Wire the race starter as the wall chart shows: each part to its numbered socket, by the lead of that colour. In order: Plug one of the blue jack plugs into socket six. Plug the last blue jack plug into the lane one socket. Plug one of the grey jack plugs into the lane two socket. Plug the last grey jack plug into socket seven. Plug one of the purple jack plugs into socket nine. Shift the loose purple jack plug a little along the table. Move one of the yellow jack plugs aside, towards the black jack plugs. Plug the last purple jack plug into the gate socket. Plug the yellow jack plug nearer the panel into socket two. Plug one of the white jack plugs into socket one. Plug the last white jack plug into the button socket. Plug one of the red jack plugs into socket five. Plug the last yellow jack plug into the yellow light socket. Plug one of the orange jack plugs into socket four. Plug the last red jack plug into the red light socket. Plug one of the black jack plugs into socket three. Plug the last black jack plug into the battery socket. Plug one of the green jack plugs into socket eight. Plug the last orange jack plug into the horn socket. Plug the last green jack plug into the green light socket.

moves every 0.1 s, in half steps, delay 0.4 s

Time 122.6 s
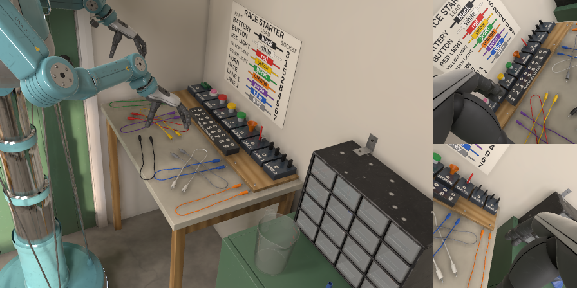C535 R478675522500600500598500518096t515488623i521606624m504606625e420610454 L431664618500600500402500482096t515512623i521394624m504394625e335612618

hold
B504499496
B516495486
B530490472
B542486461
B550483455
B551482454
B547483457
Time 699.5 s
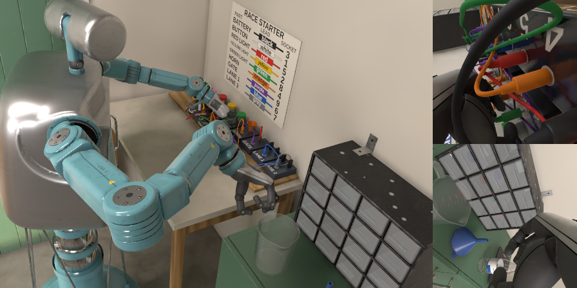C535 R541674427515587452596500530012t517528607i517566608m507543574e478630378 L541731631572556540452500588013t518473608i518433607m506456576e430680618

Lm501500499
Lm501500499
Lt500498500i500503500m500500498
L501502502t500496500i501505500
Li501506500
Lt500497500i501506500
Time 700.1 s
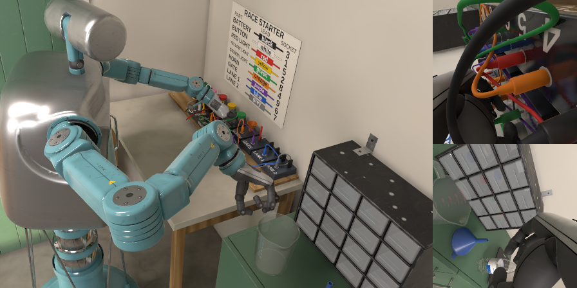C535 R541674427515587452596500530012t517528607i517566608m507543574e478630378 L541731631572556540452500588011t518471607i517434608m506456576e430681618

Li501506500
Lt500498500i501506500
Lt500501499i500501499
Lt501495497i501507496m500500499
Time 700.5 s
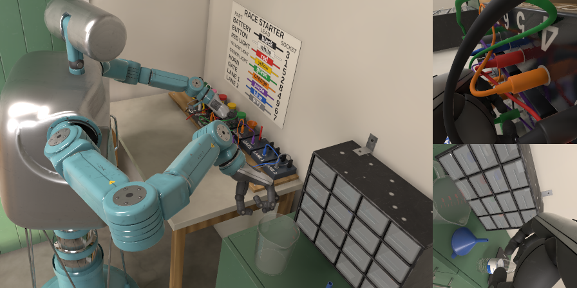C535 R541674427515587452596500530012t517528607i517566608m507543574e478630378 L541731631572556540452500588005t518468607i518440608m506457574e430681618

Lt501488493i502512492m500500497
Lt502484492i503515491
Lt501485492i503515491m500500497
Lm500500497
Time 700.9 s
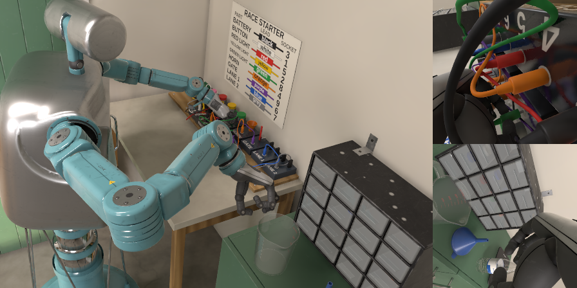C535 R541674427515587452596500530012t517528607i517566608m507543574e478630378 L541731631572556540452500588003t518467607i519443608m506457574e430681618

Lt501485492m500500497
Li503516490m500500497
hold
Lm500500497
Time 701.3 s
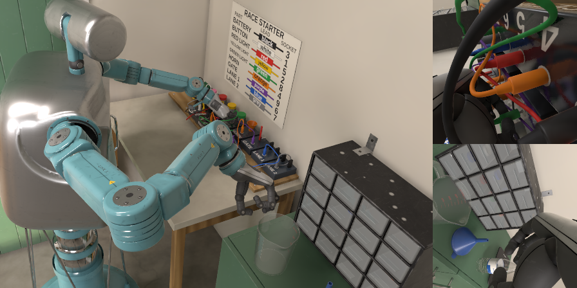C535 R541674427515587452596500530012t517528607i517566608m507543574e478630378 L541731631572556540452500588000t518465606i519445608m506456570e430681618

hold
Lt502484491i503517489m500500497
L498508501
L498514501
L497520499m500499499
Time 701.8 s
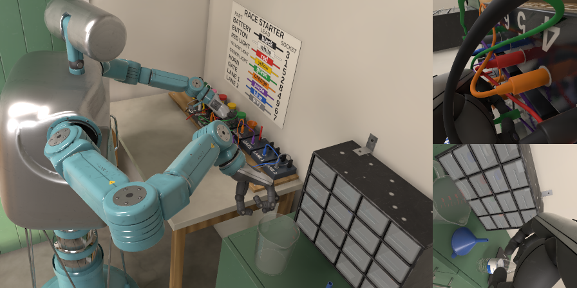C535 R541674427515587452596500530012t517528607i517566608m507543574e478630378 L541731631572556540452500588000t518465606i519444609m506456567e430681618

L497524499
L497526499
L497528499
L497530499
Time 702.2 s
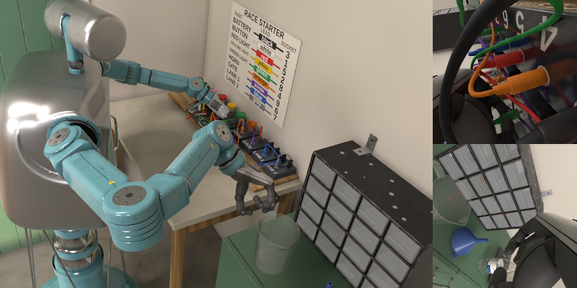C535 R541674427515587452596500530012t517528607i517566608m507543574e478630378 L541732631573556540452500588000t518465606i519445608m506456564e430682617

L497530499
L497528499
L497530499
hold
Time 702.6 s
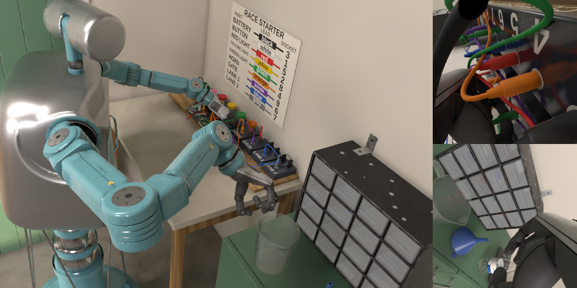C535 R541674427515587452596500530012t517528607i517566608m507543574e478630378 L541733631573556540451500587000t516465606i519444608m506455563e431683616

hold
hold
L497520499
L498514501
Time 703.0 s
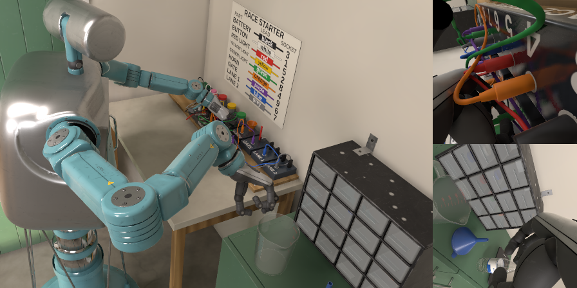C535 R541674427515587452596500530012t517528607i517566608m507543574e478630378 L541734631573555540451500587000t516465605i519444608m506455563e431684616

L500508500
L500502500t503488495i503513493
L500502500t501496498i501505498
L500502500t499500500i500499500
Lt499501500
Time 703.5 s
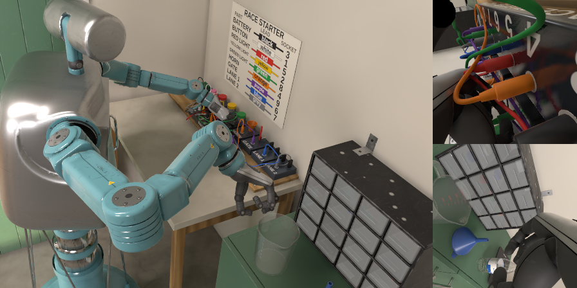C535 R541674427515587452596500530012t517528607i517566608m507543574e478630378 L541734631573556540452500587000t516465605i519444608m506455563e431683616

Lt499503501i500499500
Lt500503500i500498500
Lt500506501i499493499m500500502
Lt501506500i499491499m500501506
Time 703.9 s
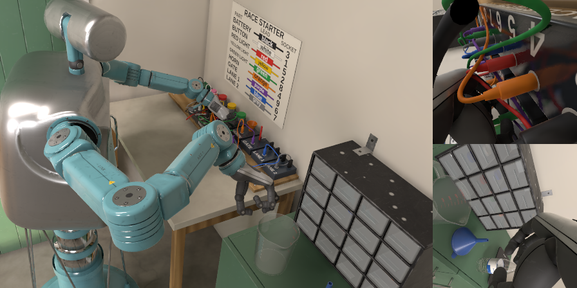C535 R541673427515587452596500530012t517528607i517566608m507543574e478630378 L541734631572556540452500588001t516465606i518443609m506455563e430683617

Lt501503500i499495499m500502507
Lt502499500m500501507
Lt501498500m500500505
hold
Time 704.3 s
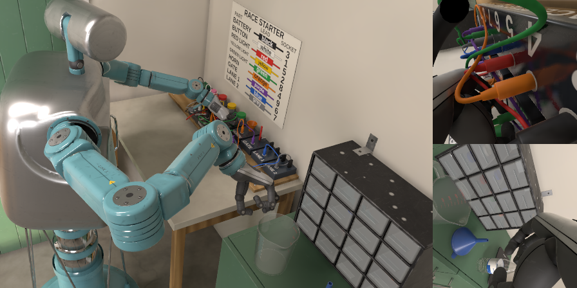C535 R541674427515587452596500530012t517528607i517566608m507543574e478630378 L541734631572556540452500588009t516471606i518438608m506456564e431683617

L497498499t500501500i500499500m500499502
L496494498t500501500m500499502
L493492497
L493484497m500500501
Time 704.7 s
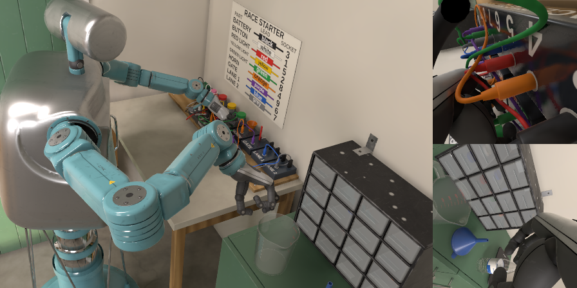C535 R541674427515587452596500530012t517528607i517566608m507543574e478630378 L541734631572556540452500588011t517471606i517435608m506457572e431683617

L492476495e488478518
L492466495e485470521
L491460494e483468521
L492454495e484466520
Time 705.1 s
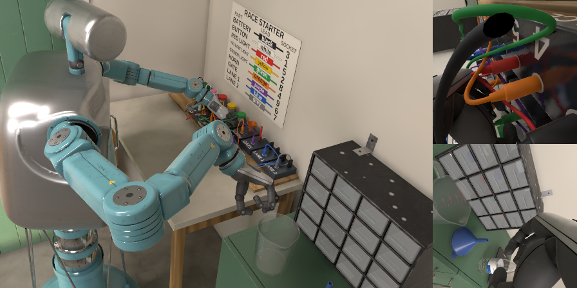C535 R541674427515587452596500530012t517528607i517566608m507543574e478630378 L540732631572556540452500588012t517472606i517433608m506456574e429682618

L496450498e488466518
L498458497e493472514
L501468497e497480509
L500480500i500501500e498488504
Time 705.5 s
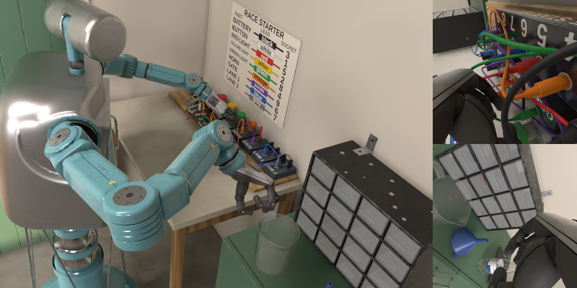C535 R541674427515587452596500530012t517528607i517566608m507543574e478630378 L538725630572556540452499587012t517472606i517433608m506457574e426676622

hold
hold
hold
hold
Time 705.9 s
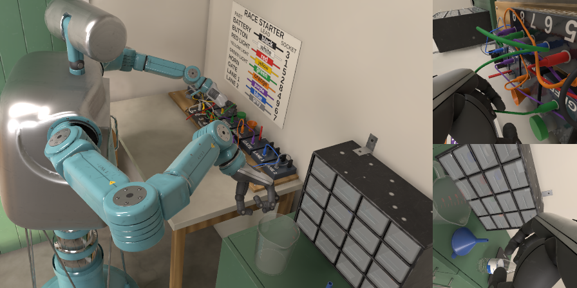C535 R541674427515587452596500530012t517528607i517566608m507543574e478630378 L538717629572556540452499588012t517472606i517434608m506457574e424670625

hold
L493498500
L481498500
L467498505
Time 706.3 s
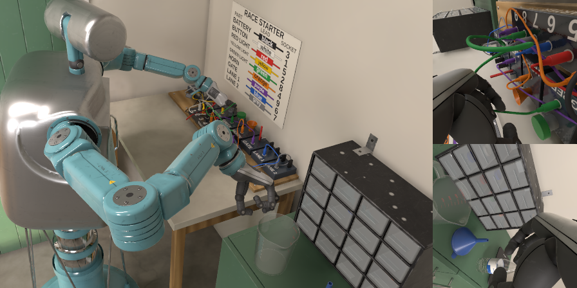C535 R541674427515587452596500530012t517528607i517566608m507543574e478630378 L538717629572556540452499588012t517472606i517434608m506457574e424670625

L457498507
L448496508
L445494507
L452492507
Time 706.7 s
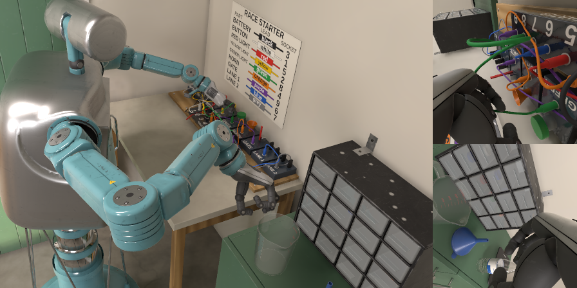C535 R541674427515587452596500530012t517528607i517566608m507543574e478630378 L535716630572556540452499588012t517472606i517434608m506457574e422669625

L464492504
L482496502
hold
hold
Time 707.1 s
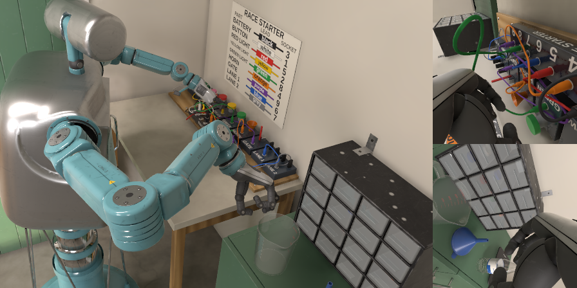C535 R541674427515587452596500530012t517528607i517566608m507543574e478630378 L524715631572556540452499587012t517472606i517434608m506457574e413665628

L500500500
hold
hold
L496488498
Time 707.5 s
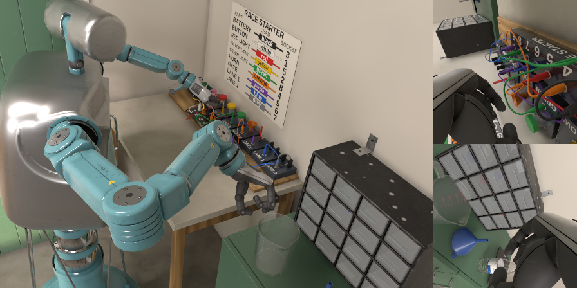C535 R541674427515587452596500530012t517528607i517566608m507543574e478630378 L520714632572556540452499588012t517472606i517434608m506457574e408662629

L491472489
L480456470500504500500
L470446450500508500500
L463448436500512500500
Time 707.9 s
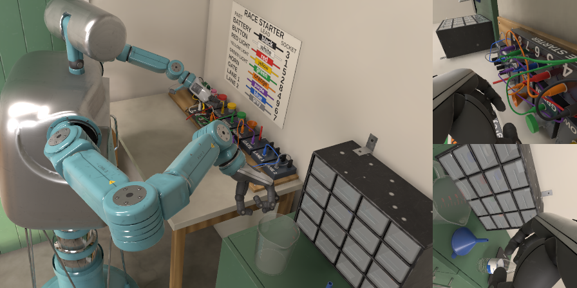C535 R541674427515587452596500530012t517528607i517566608m507543574e478630378 L520714631572556540452500588012t517472606i517434608m506457574e408662629

L461456425500516500500
L463464424500514500500
L468468433500512500500
L477476450498508501500
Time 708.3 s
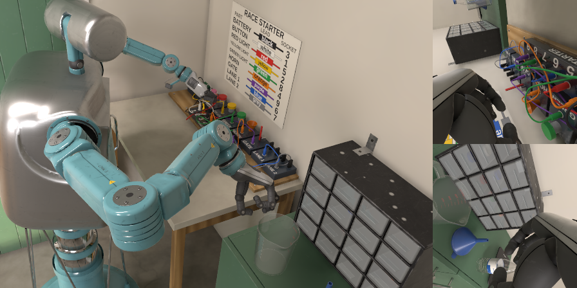C535 R541674427515587452596500530012t517528607i517566608m507543574e478630378 L515704624574556538455499589012t517472606i517434608m506457574e404654630

L488482470497504499500
L495490484
hold
hold
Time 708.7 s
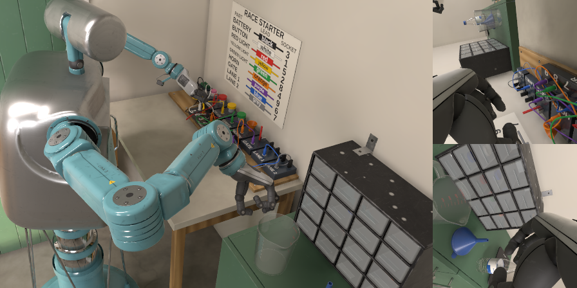C535 R541674427515587452596500530012t517528607i517566608m507543574e478630378 L508697609577556531464499593012t517472606i517434608m506457574e398644630

hold
hold
hold
hold
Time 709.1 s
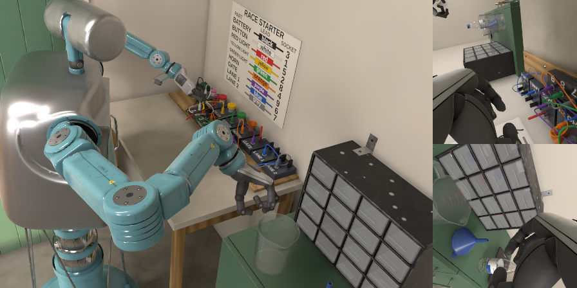C535 R541674427515587452596500530012t517528607i517566608m507543574e478630378 L506695606577556529464500593012t517472606i517434608m506457574e397641630

hold
hold
hold
hold
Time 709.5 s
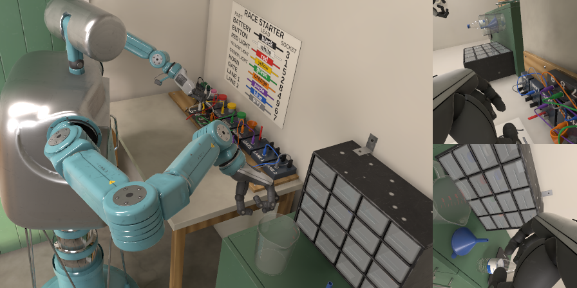C535 R541674427515587452596500530012t517528607i517566608m507543574e478630378 L506695606577556529464500593012t517472606i517434608m506457574e397641630

hold
hold
hold
hold
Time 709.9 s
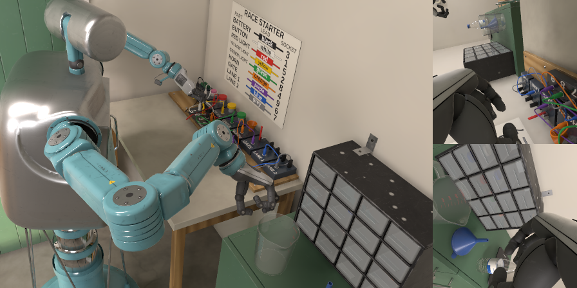C535 R541674427515587452596500530012t517528607i517566608m507543574e478630378 L506695606577556529464500593012t517472606i517434608m506457574e397641630

done
